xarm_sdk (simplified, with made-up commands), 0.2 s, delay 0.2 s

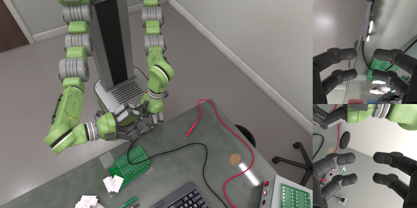R 699 -252 255, 22 95 -20, -29 26 92, 24, tips 18 -20 131, 18 20 130, -18 20 130, -18 -20 130. L 637 -191 82, 11 -33 -94, 99 15 7, 23, tips 18 19 130, 18 -19 131, -18 -19 131, -18 19 131. Camera 992 -416 865, -44 33 -84, 58 82 3
right.set_servo_cartesian([698.7, -252.1, 255.4, 102.2, 19.7, 171.1])
right.set_gripper_position(161)
right.move_thumb(18.4, -20.2, 130.7)
right.move_index(18.4, 19.7, 130.3)
right.move_middle(-18.4, 19.7, 130.3)
right.move_ring(-18.4, -19.7, 130.3)
left.set_servo_cartesian([637.0, -191.2, 82.0, 176.0, 19.9, 97.3])
left.set_gripper_position(153)
left.move_thumb(18.4, 19.5, 130.2)
left.move_index(18.4, -19.3, 130.7)
left.move_middle(-18.4, -19.3, 130.7)
left.move_ring(-18.4, 19.3, 130.7)

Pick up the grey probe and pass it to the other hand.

right.set_servo_cartesian([698.3, -251.5, 237.5, 102.2, 19.7, 171.1])
right.move_thumb(18.4, -20.3, 130.1)
right.move_index(18.4, 19.8, 130.2)
right.move_middle(-18.4, 19.8, 130.2)
right.move_ring(-18.4, -19.8, 130.3)
left.set_servo_cartesian([637.1, -191.0, 63.8, 175.9, 19.9, 97.3])
left.set_gripper_position(155)
left.move_thumb(18.4, 19.5, 130.1)
left.move_index(18.4, -19.6, 130.8)
left.move_middle(-18.4, -19.6, 130.8)
left.move_ring(-18.4, 19.6, 130.8)
